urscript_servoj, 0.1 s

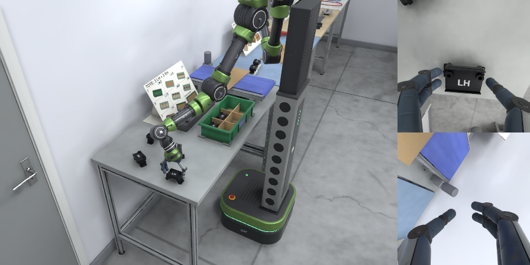R joints 55 1 123 18 -97 -87, 455 -482 1196, 83 30 -47, 22 61 76, 28, tips 0 -23 146, 12 22 146, -12 22 146. L joints 65 28 48 -35 -95 -59, 236 698 909, 0 0 -100, -100 -4 0, 82, tips 0 50 145, 12 -49 147, -12 -49 147. Torso joints 828. Base. Camera -494 1702 2032, 41 -70 -58, -87 -50 -1
servoj([0.9536, 0.0223, 2.1412, 0.3200, -1.7002, -1.5253]) # right
rq_move(198) # right
set_thumb([0.000, -0.023, 0.146]) # right
set_index([0.012, 0.022, 0.146]) # right
set_middle([-0.012, 0.022, 0.146]) # right
servoj([1.1337, 0.4842, 0.8315, -0.6066, -1.6628, -1.0375]) # left
rq_move(90) # left
set_thumb([0.000, 0.050, 0.145]) # left
set_index([0.012, -0.049, 0.147]) # left
set_middle([-0.012, -0.049, 0.147]) # left
set_torso([0.828])
set_base([0.000, 0.000, 0.0000])

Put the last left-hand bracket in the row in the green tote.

set_thumb([0.000, -0.023, 0.145]) # right
servoj([1.1336, 0.4850, 0.8305, -0.6067, -1.6628, -1.0375]) # left
rq_move(101) # left
set_thumb([0.000, 0.045, 0.145]) # left
set_index([0.012, -0.045, 0.147]) # left
set_middle([-0.012, -0.045, 0.147]) # left
